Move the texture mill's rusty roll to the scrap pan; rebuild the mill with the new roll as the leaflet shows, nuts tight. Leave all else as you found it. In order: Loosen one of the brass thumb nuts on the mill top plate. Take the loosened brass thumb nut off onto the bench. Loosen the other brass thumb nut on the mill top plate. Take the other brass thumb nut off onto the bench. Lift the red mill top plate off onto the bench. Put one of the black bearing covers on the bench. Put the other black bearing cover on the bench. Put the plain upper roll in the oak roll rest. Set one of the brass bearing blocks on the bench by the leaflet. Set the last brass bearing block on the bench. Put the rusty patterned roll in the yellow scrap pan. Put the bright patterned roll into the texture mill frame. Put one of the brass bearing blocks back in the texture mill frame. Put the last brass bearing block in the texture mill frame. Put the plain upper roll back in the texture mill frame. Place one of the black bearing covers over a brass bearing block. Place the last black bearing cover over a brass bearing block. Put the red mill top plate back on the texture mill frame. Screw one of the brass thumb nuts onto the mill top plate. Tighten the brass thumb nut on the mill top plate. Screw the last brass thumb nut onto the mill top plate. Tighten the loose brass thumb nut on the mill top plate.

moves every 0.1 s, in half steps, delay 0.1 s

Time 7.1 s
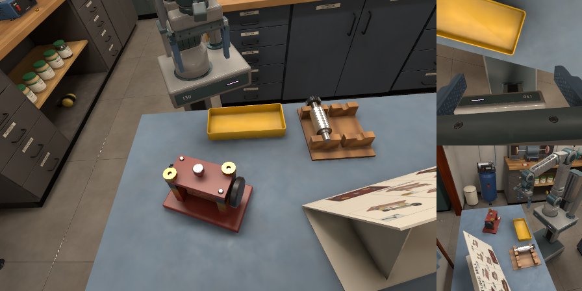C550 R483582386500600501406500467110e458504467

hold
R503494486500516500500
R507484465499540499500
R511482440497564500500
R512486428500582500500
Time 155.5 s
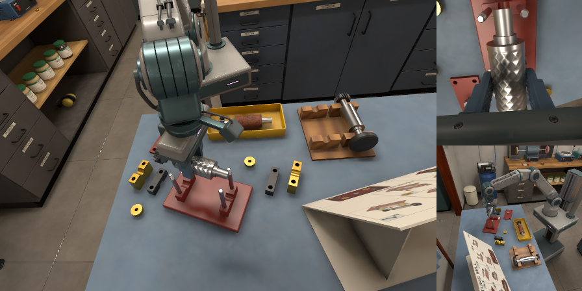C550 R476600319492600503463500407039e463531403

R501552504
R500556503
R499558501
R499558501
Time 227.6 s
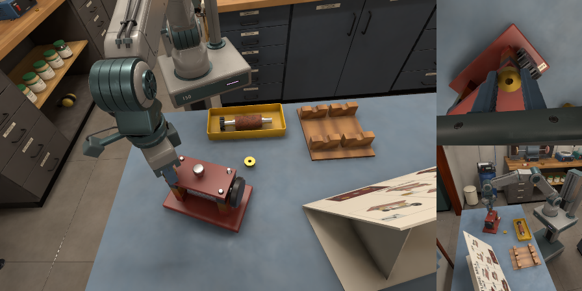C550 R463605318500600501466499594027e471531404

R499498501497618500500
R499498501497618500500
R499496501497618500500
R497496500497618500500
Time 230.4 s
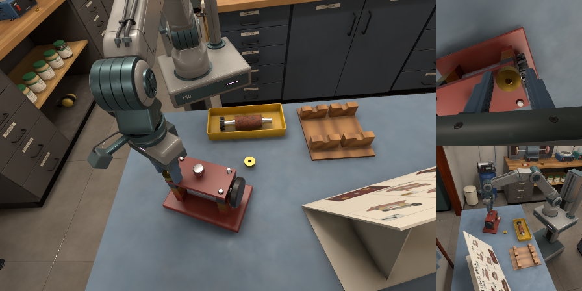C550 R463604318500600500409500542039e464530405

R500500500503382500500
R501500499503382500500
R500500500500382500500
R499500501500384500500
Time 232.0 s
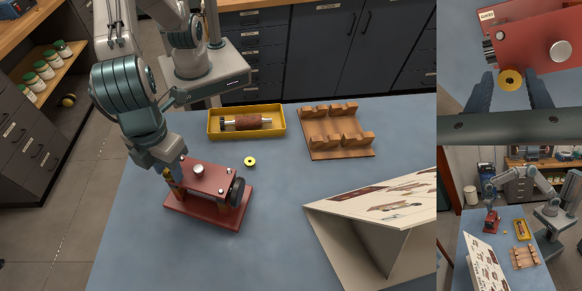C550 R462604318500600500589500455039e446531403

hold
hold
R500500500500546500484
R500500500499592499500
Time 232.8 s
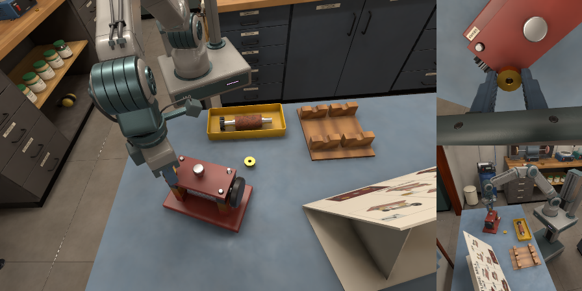C550 R463605318500600500529500404029e452530404

R499498501499618499490
R499498501499618499500
R499498501497618500500
R499498501499618501500
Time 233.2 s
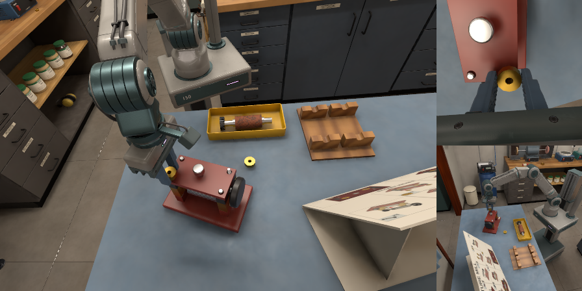C550 R463605318501600500449501414029e457530404

R499498501500618500500
R499498501500618500500
R499498501499618501500
R499498501497618500500
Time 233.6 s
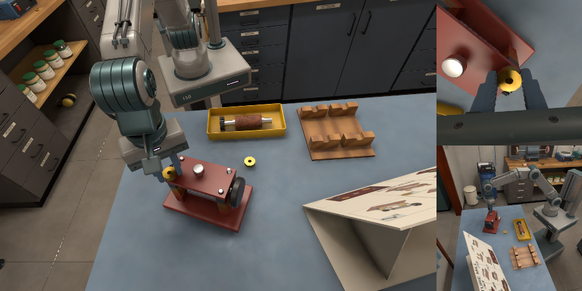C550 R463605318500600500402500479029e462530404

R499498501497618500500
R499498501499618499500
R497498500499618499500
R497496500499618499500
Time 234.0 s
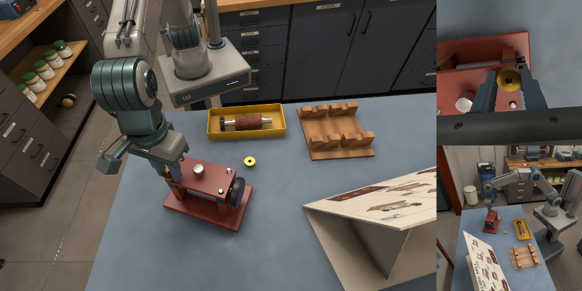C550 R463605318500600500418500558029e467530405

R497496500499618499500
R497496500499618499500
R497496500497618500500
R497496500497618500500
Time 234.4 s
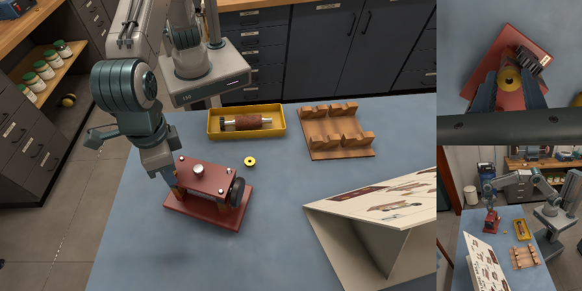C550 R463605318500600501487499599029e472531404

R497496500497618500500
R496496501497618500500
R496496501497618500500
R496496501499610501500
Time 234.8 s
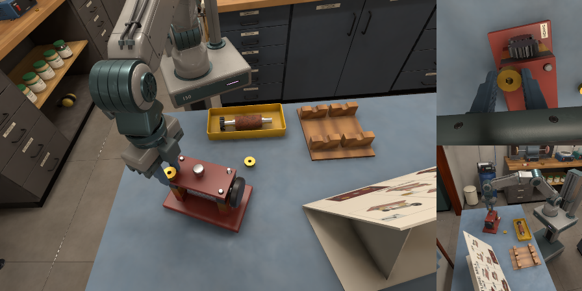C550 R463605318501600500564499577029e477533404

R496496501499572501500
hold
hold
hold
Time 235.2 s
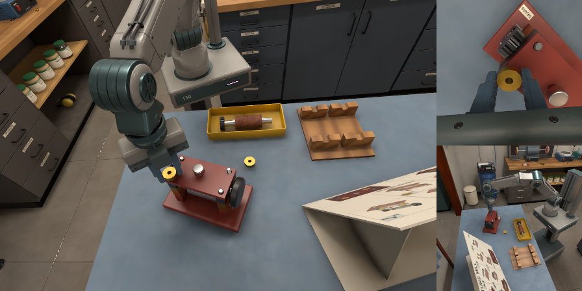C550 R463605318501600500590499544029e479533404

R499500501500500500500
hold
hold
hold
R500500500500500500500
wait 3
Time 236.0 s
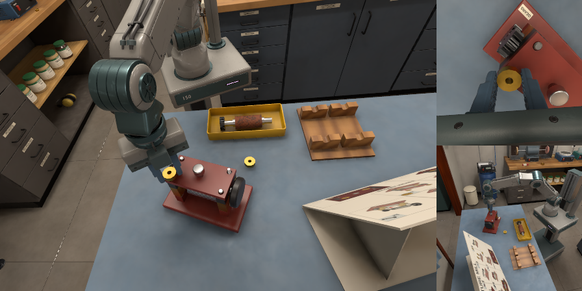C550 R463605318501600500590499543029e479534403

R497498500500452503510
R496496501500406503500
R496496501501382501500
R499498501501382501500
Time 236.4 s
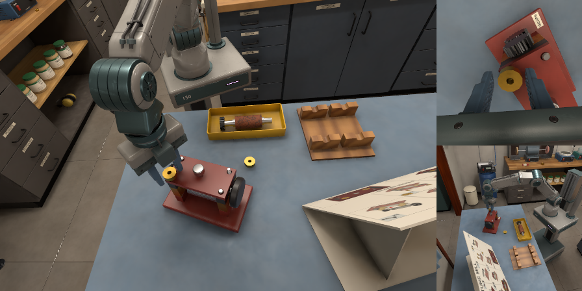C550 R462605318500600500558500582039e476532404

R501500499501382501500
R503500500500382500500
R500500500500382500500
R499500501501382501500
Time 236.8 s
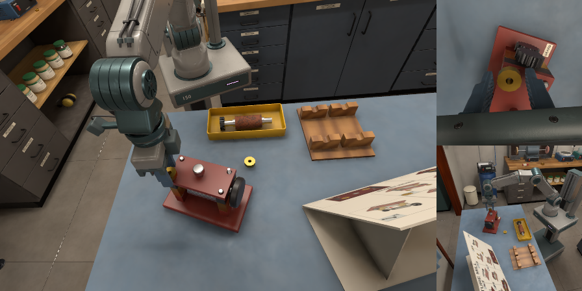C550 R463605318500600500479501598039e471530405

R500500500501382501500
R500500500501384501500
R500500500501384501500
R500500500501382501500
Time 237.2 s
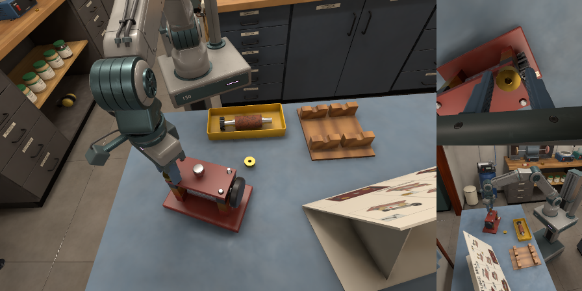C550 R463605318500600500414500551039e466530405

R500500500503382500500
R500500500503382500500
R501500501501382501500
R501500501500382500500
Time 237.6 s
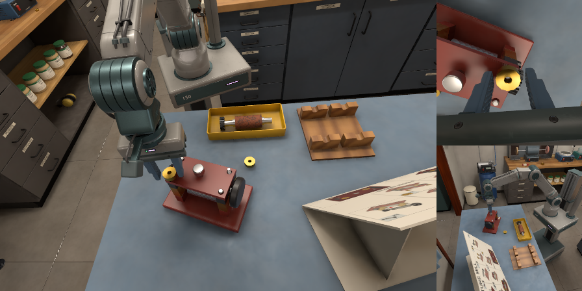C550 R463605318500600500404500471039e461529404

R500500500500382500500
R499500499501384501500
R501502499501384501500
R501500501501382501500
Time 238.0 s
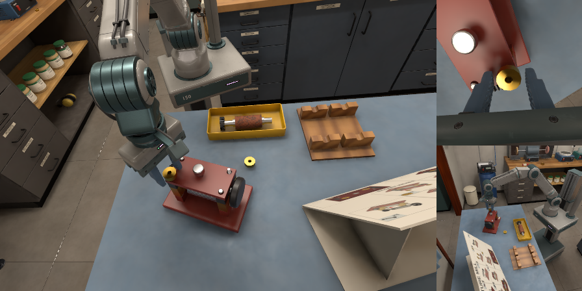C550 R463605318500600500456500410039e456530404

R500500500500382500500
R500500500500382500500
R500500500501382501500
R501500501501382501500
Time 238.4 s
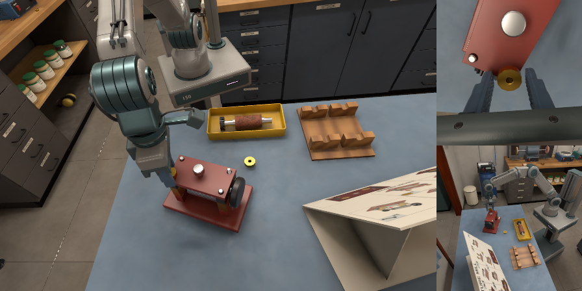C550 R463605318500600500536500407039e451530404

R500500500501382501500
R500500500501390501500
R500500500500428500500
hold
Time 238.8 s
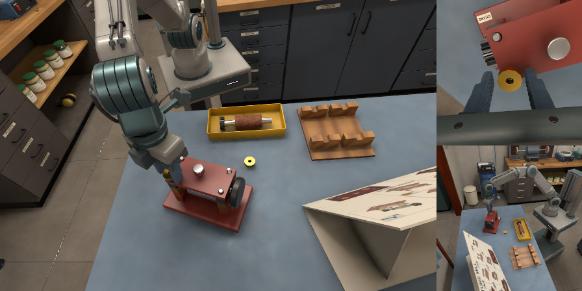C550 R463605318500600500588500453039e447531403

hold
hold
hold
R500500500500546500484
R500500500500592500500
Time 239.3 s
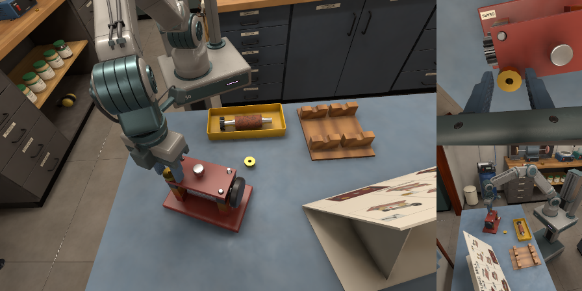C550 R463605318500600500584500446028e447531403

R500500500500616500500
R500500500499618499500
R499500501499618499500
R497500500499618499490
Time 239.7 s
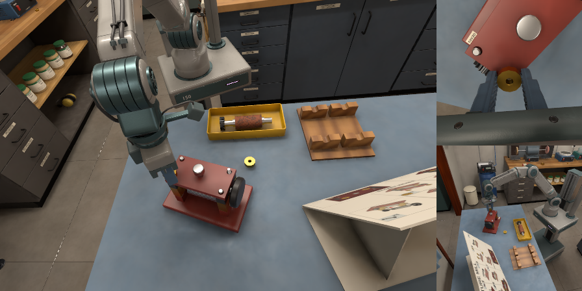C550 R463605318500600500518500402028e452530404

R497498500500618500500
R499498501500618500500
R499498501499618501500
R499498501499618501500
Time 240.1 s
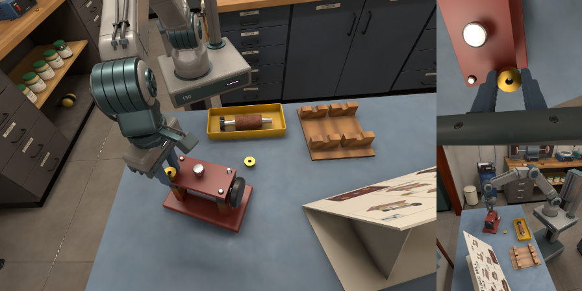C550 R463605318500600500440500420028e457530404

R499498501499618499500
R500498500499618499504
R499498501497618500500
R497498500497618500500
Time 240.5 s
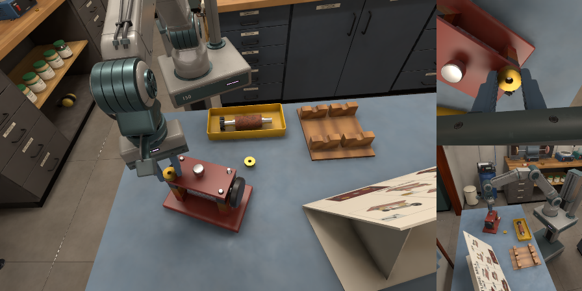C550 R463605318500600501401500489027e462530404

R497498500499618499500
R497498500500618500500
R497498500500616500500
R497498500497616500500
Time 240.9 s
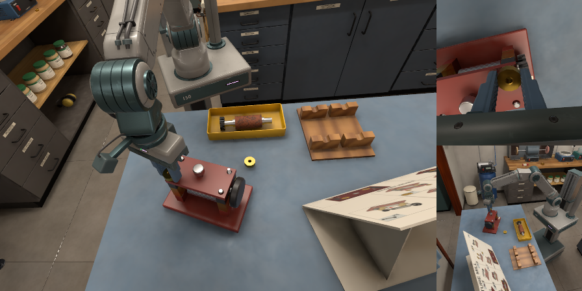C550 R463605318500600501424500566027e467530404

R497498500497618500500
R497498500497618500500
R497498500499618499500
R496498501497618500500
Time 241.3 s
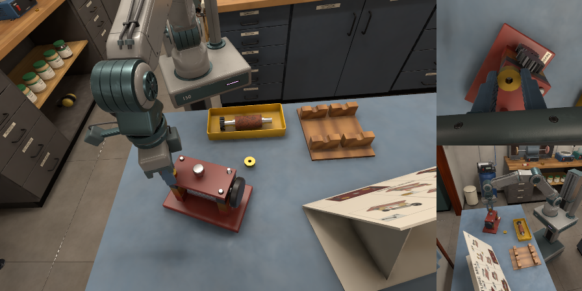C550 R463605318500600501497499600027e472531404

R496498501497618500500
R496498501497618500500
R496498501497618500500
R496498501499610501500
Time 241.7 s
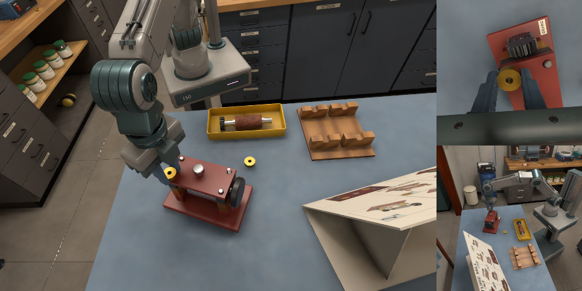C550 R463605318501600500571499570027e477533404

R496496501499572501500
R497496503499530501500
hold
hold
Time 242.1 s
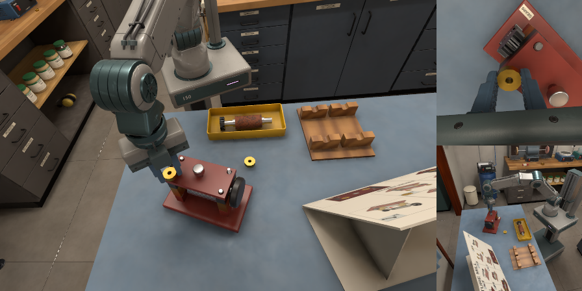C550 R463605318500600500590500544027e479533404

R499498501500500500500
hold
hold
hold
R500500500500500500500
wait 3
R499500501500492500512
R499498501501452501500
R497498503501410501500
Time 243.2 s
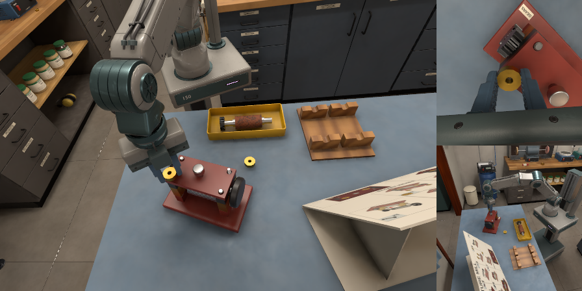C550 R463605318500600500588500547027e479533404

R497498503501386501500
R496498501501382501500
R500498500501382501500
R501500499501382501500
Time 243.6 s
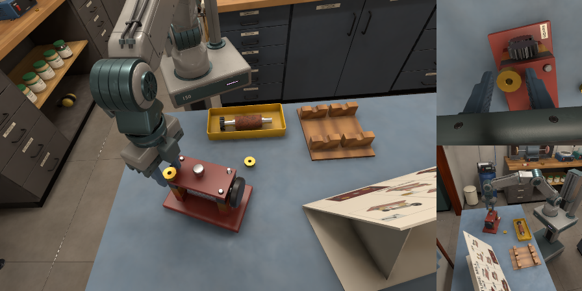C550 R463605318500600500530500596039e473531404

R500500500500382500500
R500500500501382499500
R500500500503382500500
R501500499501382501500
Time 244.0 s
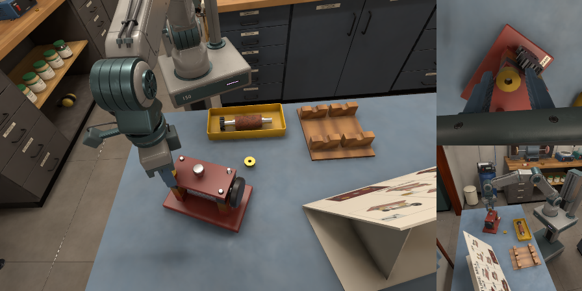C550 R463605318500600500450500586039e468530404

R500500500501384501500
R499500501501384501500
R500500500501382501500
R501500501500382500500
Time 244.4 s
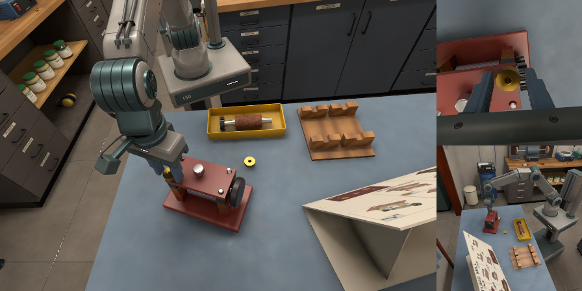C550 R463605318500600500403500522039e463530404

R501500501501382499500
R500500500503382500500
R500500500501382501500
R501500499500384500500
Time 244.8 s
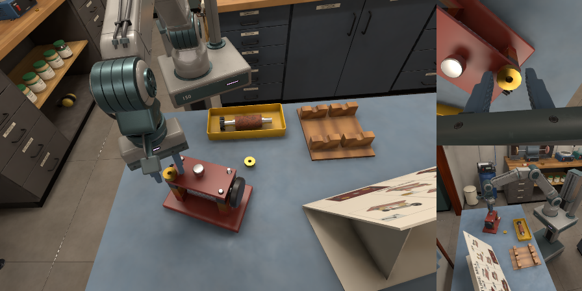C550 R463605318500600501418500443039e458530404

R500500500500384500500
R500500500501382501500
R500500500501382501500
R500500500500382500500
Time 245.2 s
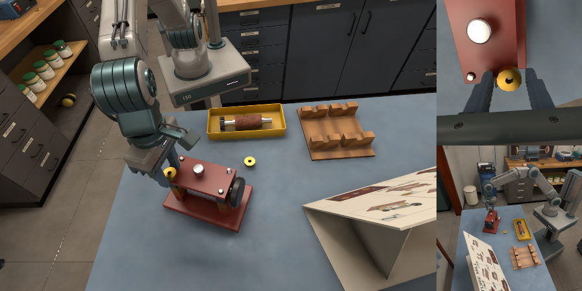C550 R463605318500600500486500401039e453530404

R500500500500382500500
R501500501501382501500
R501500501501382501500
R500502500501390501500
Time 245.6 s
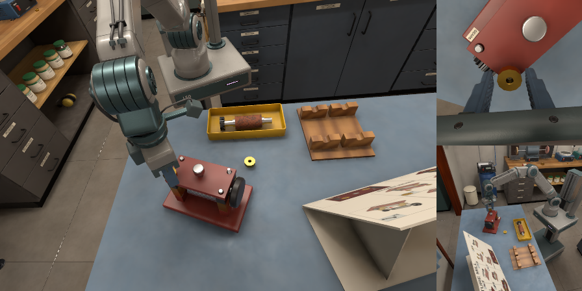C550 R463605318500600500563500422039e449531403

R499500499500428500500
hold
hold
hold
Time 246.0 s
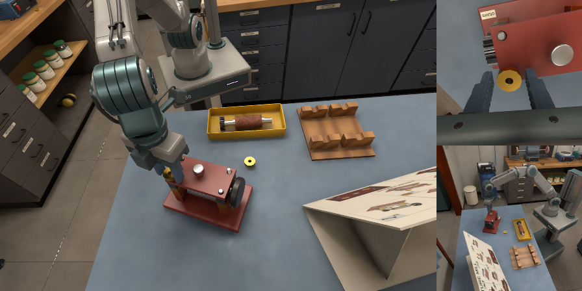C550 R463605318500600500589500455039e446532403

R501500501500546500484
R501500501500592500500
R500500500499616499500
R500500500499618499500
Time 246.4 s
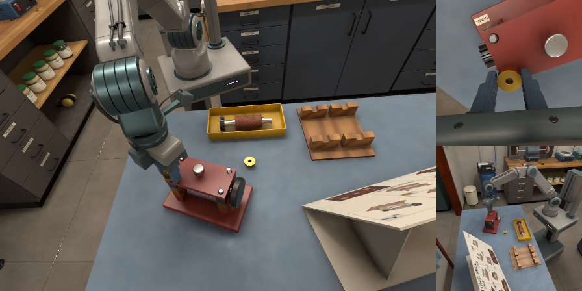C550 R463605318500600500565500424028e450531404

R499500501499618499500
R499500501500618500500
R499500501500618500490
R499500501500618500500
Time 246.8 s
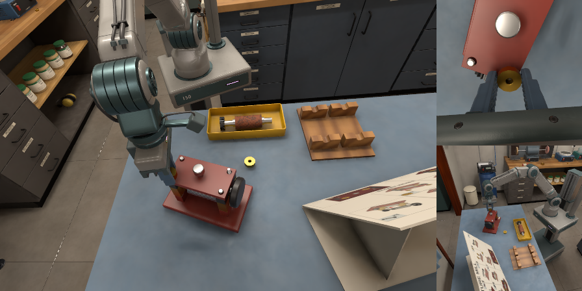C550 R463605318500600500488500401028e455530404

R499498501499618499500
R499498501499618499500
R499498501500618500500
R499498501500618500500
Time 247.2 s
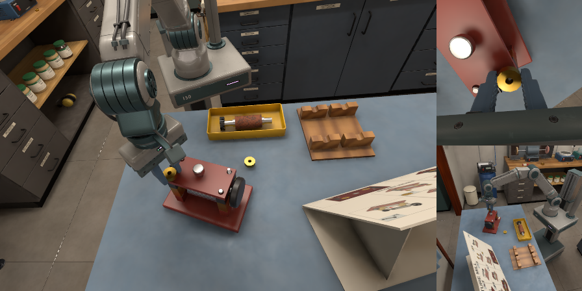C550 R463605318501600500419501442027e460530404

R499498501500618500504
R499498501500618500500
R499498501499618501500
R499498501497618500500
